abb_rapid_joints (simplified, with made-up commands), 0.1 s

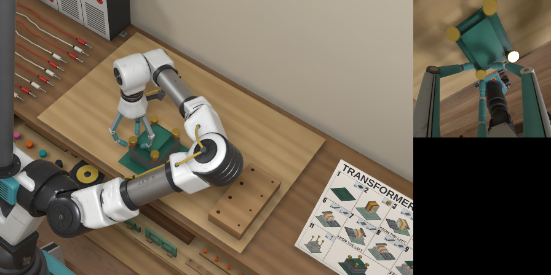R joints -28 137 62 121 -59 81 37, 424 -111 920, 0 -1 -100, -87 -49 0, 44, tips 0 -29 199, 25 14 200, -25 15 200. Torso joints 162. Base. Camera -334 -823 2343, 51 31 -80, 60 -80 6
MoveAbsJ [-28.0,136.9,62.2,120.5,-58.5,80.9,36.8], v10, fine, tool0;
g_MoveTo 44.5;
Set_thumb [0.0,-28.8,199.1];
Set_index [24.6,14.4,199.7];
Set_middle [-24.7,14.6,199.7];
Set_torso [161.6];
Set_base [0.0,0.0,0.0];

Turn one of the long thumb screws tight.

MoveAbsJ [-27.7,137.9,62.6,120.7,-57.8,80.6,37.8], v40, fine, tool0;
g_MoveTo 34.3;
Set_thumb [0.0,-23.4,200.1];
Set_index [18.6,10.9,199.7];
Set_middle [-19.2,11.1,199.7];
Set_base [0.1,0.3,0.0];
